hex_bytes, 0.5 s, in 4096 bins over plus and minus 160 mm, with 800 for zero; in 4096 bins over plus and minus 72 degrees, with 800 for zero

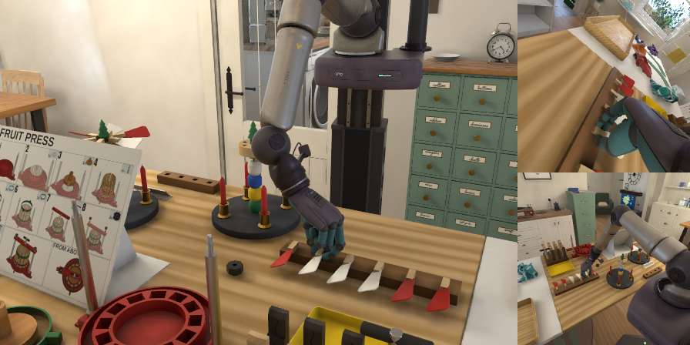R 113 500 842, -4 100 2, 87 5 -49, 9, tips 15 33 124, 24 56 126, 7 59 125, -10 40 65, -21 39 59. Base. Camera 537, -1 36 93, 100 3 0

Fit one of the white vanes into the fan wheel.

8027ED6DD800800800FFF8078397F47F57C97E97FA7DE7F48017FF7CA80980D7D8800800800
